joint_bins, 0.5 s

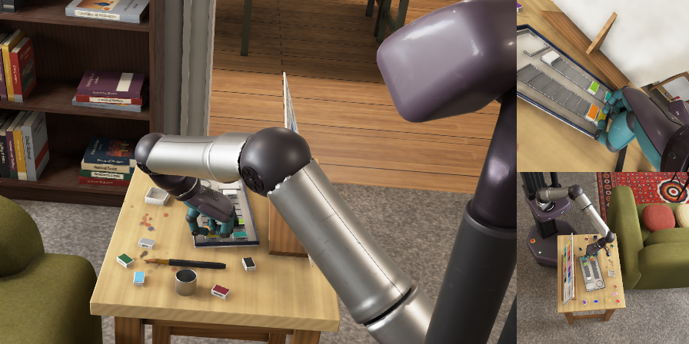R joints -26 54 -17 63 -17 86 127, 608 65 14, 1 0 -100, -33 -94 0, 4, tips 17 33 106, 18 61 107, 6 44 74, -10 40 66, -21 39 59. Torso joints 546. Base. Camera -326 554 818, 72 -45 -52, -48 -87 9

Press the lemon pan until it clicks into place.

128 132 128 128 129 124 130 1 129 132 126 128 126 126 128 128 126 128 128 126 127 127 127 128 128 128 128
